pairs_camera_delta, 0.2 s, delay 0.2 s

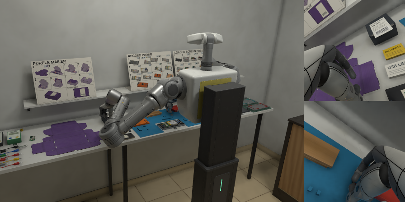R 143 94 2236, -2 93 36, -39 -33 86, 0, tips 18 39 122, 19 61 124, 7 47 71, -11 45 63. L -295 127 1745, -2 94 35, 66 28 -70, 5, tips 17 -35 122, 19 -66 124, 6 -47 80, -11 -44 72. Base. Camera 896, 2 -93 -35

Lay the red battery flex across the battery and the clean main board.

R: position x=-2 y=-2 z=-90 rotation rx=+0.1 ry=+0.8 rz=+0.3 thumb thumb_x=+0 thumb_y=+5 thumb_z=-2 index index_x=+1 index_y=-5 index_z=-2 middle middle_x=+0 middle_y=+1 middle_z=-2 ring ring_x=+0 ring_y=+1 ring_z=-2 | L: position x=+0 y=+0 z=-1 grip=-1 index index_x=+0 index_y=+0 index_z=+0 middle middle_x=+0 middle_y=+0 middle_z=+0 ring ring_x=+0 ring_y=+0 ring_z=+0 | base forward=+0 left=+0 turn_left=+0.0
